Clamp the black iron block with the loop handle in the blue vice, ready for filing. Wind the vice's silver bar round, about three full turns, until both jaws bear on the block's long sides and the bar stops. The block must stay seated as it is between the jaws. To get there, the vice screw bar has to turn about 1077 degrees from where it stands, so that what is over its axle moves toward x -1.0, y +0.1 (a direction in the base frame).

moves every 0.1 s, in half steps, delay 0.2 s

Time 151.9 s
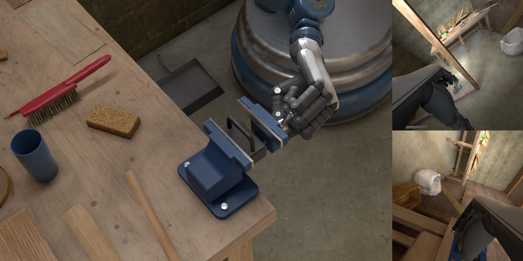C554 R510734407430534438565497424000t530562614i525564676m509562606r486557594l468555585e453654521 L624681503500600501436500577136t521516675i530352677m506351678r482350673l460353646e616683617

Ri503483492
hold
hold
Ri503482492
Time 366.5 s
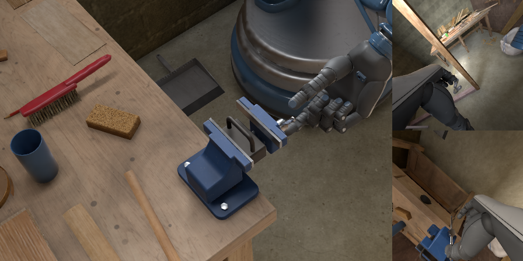C554 R519722410419505441492598519058t521512677i522621678m509562605r486557593l470555585e512680526 L624681503500600500436500577136t521516675i530352677m506351678r482350673l460353646e615683617

R500496502528502521500
R500496502530502521500
R500496502530502521500
R500496502528502521500
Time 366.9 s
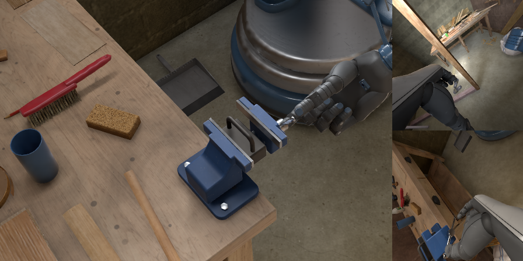C554 R519722410418503442476589539058t521512677i522621678m509562605r486557593l470555585e517678518 L624681503500600500436500577136t521516675i530352677m506351678r482350673l460353646e615683617

R500498502528500521500e539490474
R500498502528500521500e550492483
R502498504531502523500e555492484
R502498504528500521500e548492483
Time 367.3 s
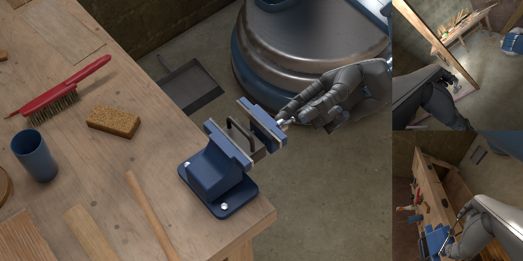C554 R519722410418502443463573557058t521512677i522621678m509562605r486557593l470555585e522676511 L624681503500600500436500577136t521516675i530352677m506351678r482350673l460353646e615683617

R502498502517500512500
hold
hold
hold
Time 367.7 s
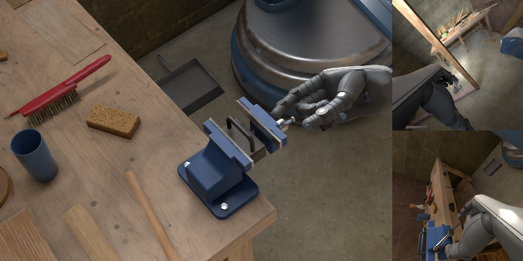C554 R519722410418502443454555569058t521512677i522621678m509562605r486557593l470555585e530675509 L624681503500600500436500577136t521516675i530352677m506351678r482350673l460353646e615683617

R487496495e512498499
R476496486e516498500
R472496483e509496493
R476498484
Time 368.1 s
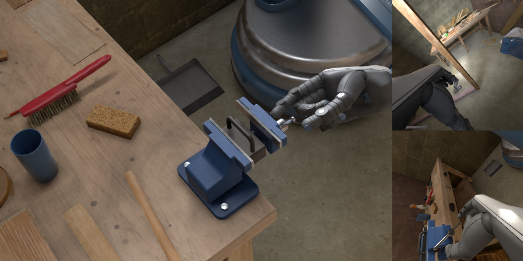C554 R518722410417502444454555569058t521512677i522621678m509562605r486557593l470555585e531675509 L624681503500600500436500577136t521516675i530352677m506351678r482350673l460353646e615683617

R481496488496500498500
R487496491491500495500
R494496499485498490500
R496496502480498486500
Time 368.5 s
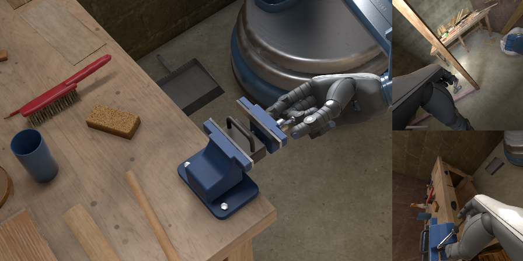C554 R513722406417502444454556569058t521512677i522621678m509562605r486557593l470555585e531674508 L624681503500600501436500577136t521516675i530352677m506351678r482350673l460353646e615683617

R498496504478500484500
R498496502480500484500
R500498502483500488500
R500498502485500490500t502500500
